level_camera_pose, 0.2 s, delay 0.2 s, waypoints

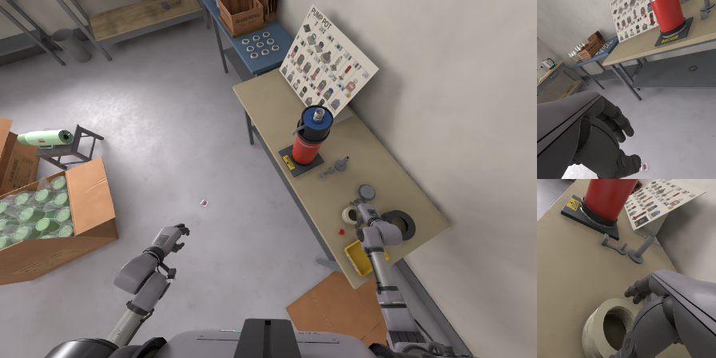R 420 874 139, 0 100 0, 3 0 100, 96, tips 15 -11 124, 26 104 125, 5 104 125, -11 40 66, -27 38 59. L -338 751 23, 0 100 0, -17 0 -98, 26, tips 15 -26 124, 22 -67 125, 5 -68 125, -11 -40 66, -27 -38 60. Base. Camera 924, 0 94 35, 100 0 0
R605719285500600500503500600096t500500500i500500500m500500500r500500500l500500500 L415688256500600500483500402026t500500500i500500500m500500500r500500500l500500500 B500500500

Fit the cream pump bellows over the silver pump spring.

R605721285499600499503501600096i500499500m500499500r500500499 Lt500499500
